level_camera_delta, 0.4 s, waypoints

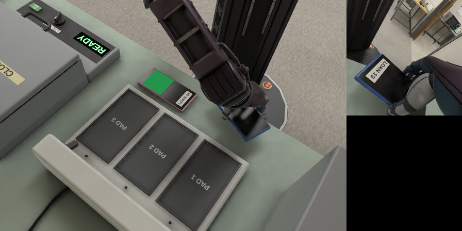R 175 581 379, 0 100 0, 85 0 53, 67, tips 13 1 105, 18 80 106, 3 80 105, -10 80 102, -23 75 92. Camera 644, 3 85 52, 100 -4 0

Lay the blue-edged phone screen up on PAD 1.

R500487501500500500485t500525499i500487501m500492500r500496500l499502499
